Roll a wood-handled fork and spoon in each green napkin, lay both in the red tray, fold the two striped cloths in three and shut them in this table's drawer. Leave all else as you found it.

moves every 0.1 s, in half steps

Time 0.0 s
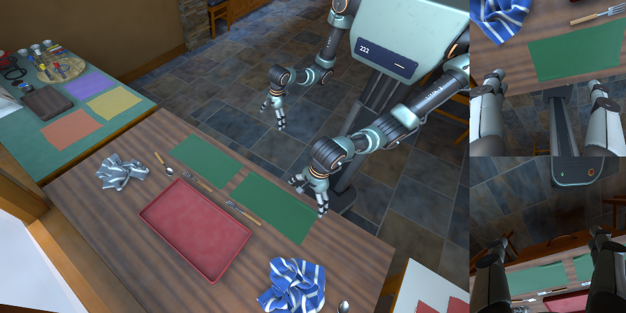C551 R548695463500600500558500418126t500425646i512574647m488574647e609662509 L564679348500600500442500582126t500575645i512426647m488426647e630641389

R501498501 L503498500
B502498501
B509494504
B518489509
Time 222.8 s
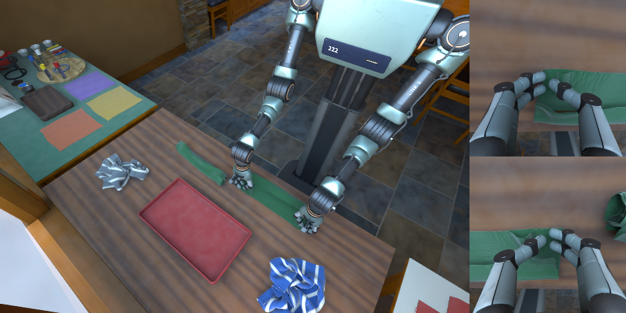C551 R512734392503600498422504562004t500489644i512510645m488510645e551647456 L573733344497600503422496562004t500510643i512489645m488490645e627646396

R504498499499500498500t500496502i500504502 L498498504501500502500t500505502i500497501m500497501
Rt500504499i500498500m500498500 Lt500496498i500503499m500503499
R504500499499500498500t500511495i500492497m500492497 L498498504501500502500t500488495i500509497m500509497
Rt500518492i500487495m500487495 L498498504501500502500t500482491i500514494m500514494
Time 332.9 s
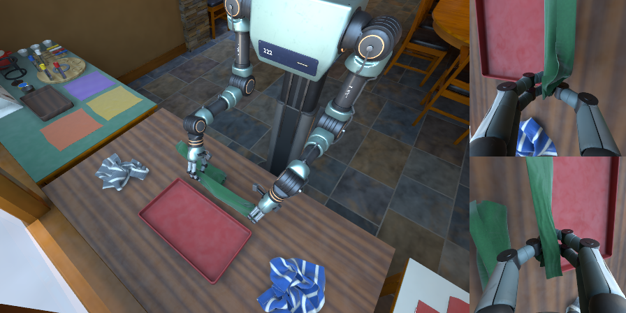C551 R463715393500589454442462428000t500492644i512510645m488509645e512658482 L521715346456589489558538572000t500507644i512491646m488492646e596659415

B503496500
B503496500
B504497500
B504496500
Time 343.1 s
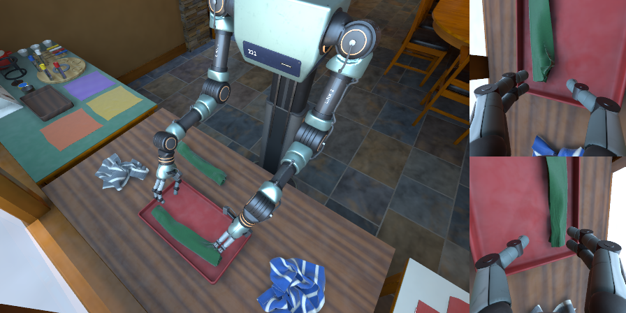C551 R434715371495586450444456430061t500461646i512538647m488538647e484654464 L493715323452586484556544571061t500539646i512462647m488462647e571654395

L504486505503500498500
L500498503
hold
hold
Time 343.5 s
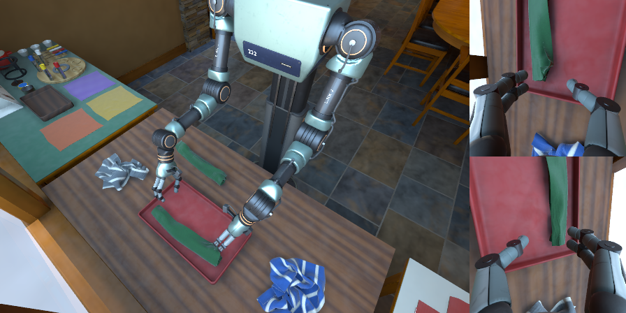C551 R434713371496587451444457429061t500460646i512539647m488538647e484654464 L494713324453587485556542571061t500540646i512461647m488461647e570654395

hold
B499497500
B496488500
B491474500
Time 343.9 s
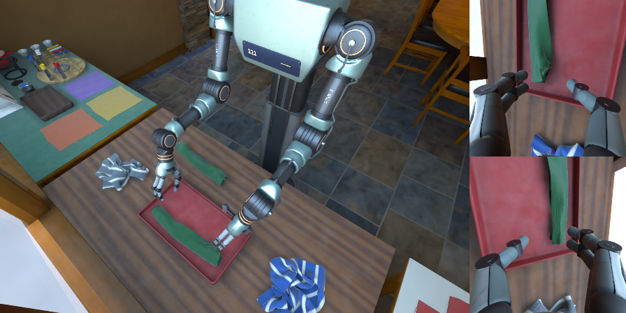C551 R434713372495587451444457429061t500460646i512539647m488538647e483654465 L493713325453587486556542571061t500540646i512461647m488461647e570654396

R496498508499500498500 B486460500
B482449500
B480442500
B479440500
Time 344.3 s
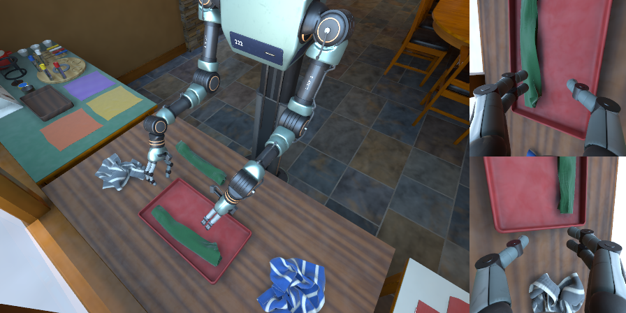C551 R420713393496587451443457429061t500460646i512539647m488538647e472654483 L480713346453587485556542571061t500540646i512461647m488461647e559654414

B479441499
B481445499
B484453500
B487464500
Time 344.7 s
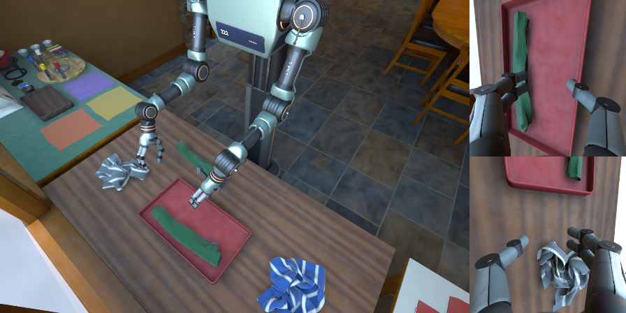C551 R408713411496587450443457429061t500460646i512539647m488538647e458654503 L468713363453587485556542571061t500540646i512461647m488461647e545654434

B491477500
B497490500
hold
hold
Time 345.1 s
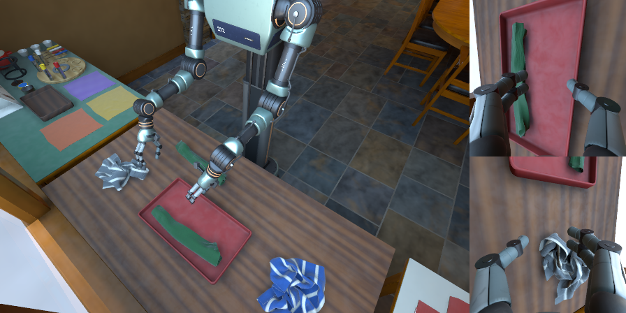C551 R405713416496587451443457429061t500460646i512539647m488538647e455654508 L465713368453587485556542571061t500540646i512461647m488461647e542654439

hold
hold
hold
hold
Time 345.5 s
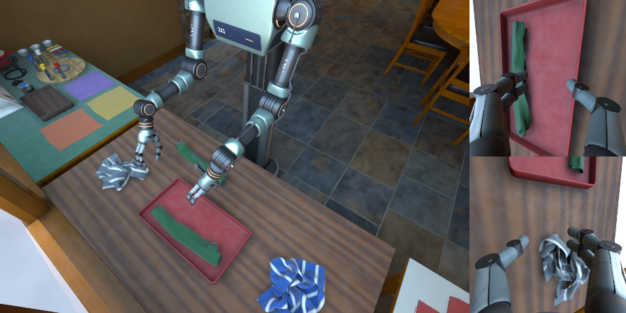C551 R405713416496587451443457429061t500460646i512539647m488538647e455654508 L465713368453587485556542571061t500540646i512461647m488461647e542654439

hold
hold
hold
hold
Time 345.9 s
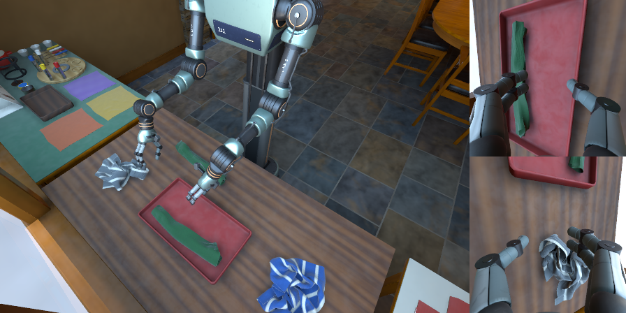C551 R405713415496587451443457429061t500460646i512539647m488538647e455654508 L465713368453587485556542571061t500540646i512461647m488461647e542654439

R522498528506500495500t500499500i500501500m500501500 L512498529506500495500t500501500i500499500
R542498554514500492500t500498500m500502500 L526498556511500489500t500502500m500499500
R556500568519500488500 L534500573515500486500
R553500565519502488500t500498500i500502500m500502500 L534500570515500486500t500502500i500498500m500498500
